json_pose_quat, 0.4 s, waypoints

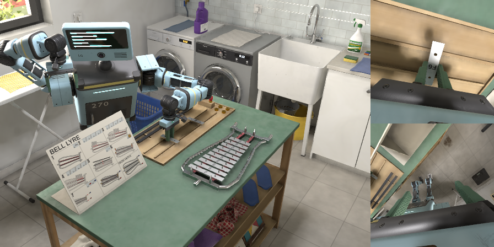R 361 -238 385, 0 0 -100, 0 -100 0, 110. L 422 252 32, 0 -1 -100, 53 -85 1, 24. Base. Camera 2046 -290 1145, -80 31 -51, 36 93 0
{"right": {"position": [0.361, -0.238, 0.385], "rotation": [0.001, 1.000, 0.000, -0.001], "gripper": 0.110}, "left": {"position": [0.422, 0.252, 0.032], "rotation": [0.006, 0.961, 0.275, 0.000], "gripper": 0.024}, "base": [0.000, 0.000, 0.000]}

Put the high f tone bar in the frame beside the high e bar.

{"left": {"position": [0.431, 0.274, 0.080], "gripper": 0.000}}
